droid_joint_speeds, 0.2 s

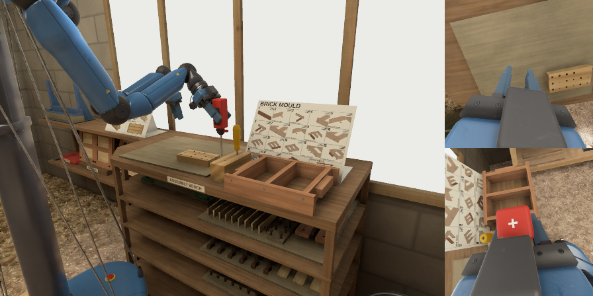R joints -28 21 92 -47 -102 67, 589 -122 251, 41 -59 -69, -81 -58 1, 46. L joints 17 8 110 0 -103 0, 505 342 181, 25 7 -96, 28 -96 0, 32. Torso joints 771. Base. Camera 267 -1101 455, 29 91 -30, 95 -32 -3

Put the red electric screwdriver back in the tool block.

[-0.06, 0.28, -0.54, 0.03, 0.10, 0.28, 0.61, 0.00, -0.01, 0.01, 0.00, -0.01, 0.00, 0.66, 0.000, 0.000, 0.000, 0.00]
